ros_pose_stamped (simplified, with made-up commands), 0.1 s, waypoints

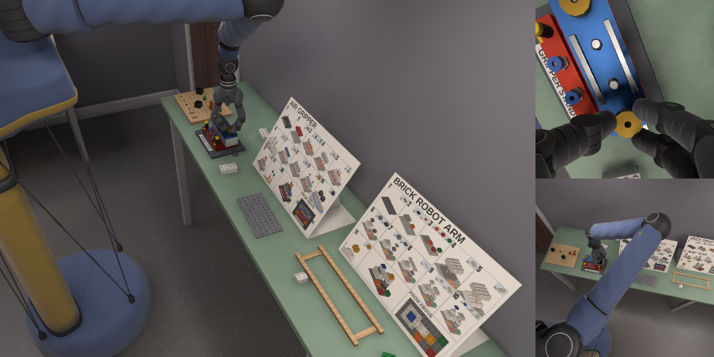R 644 -291 106, 0 2 -100, 73 -68 -1, 14, tips 0 -19 176, 15 17 178, -15 18 177. Base. Camera -207 -1364 1004, 54 54 -65, 73 -69 4
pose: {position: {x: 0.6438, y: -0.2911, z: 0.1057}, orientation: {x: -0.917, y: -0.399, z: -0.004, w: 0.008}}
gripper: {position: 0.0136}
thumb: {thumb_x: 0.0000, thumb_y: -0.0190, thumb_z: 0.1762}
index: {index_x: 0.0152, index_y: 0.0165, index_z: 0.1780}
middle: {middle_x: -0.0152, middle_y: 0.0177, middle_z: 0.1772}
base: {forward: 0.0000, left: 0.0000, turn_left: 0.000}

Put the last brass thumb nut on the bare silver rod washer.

pose: {position: {x: 0.6434, y: -0.2920, z: 0.0996}, orientation: {x: -0.919, y: -0.394, z: -0.006, w: 0.001}}
gripper: {position: 0.0000}
thumb: {thumb_x: 0.0000, thumb_y: -0.0080, thumb_z: 0.1717}
index: {index_x: 0.0152, index_y: 0.0081, index_z: 0.1751}
middle: {middle_x: -0.0152, middle_y: 0.0100, middle_z: 0.1746}
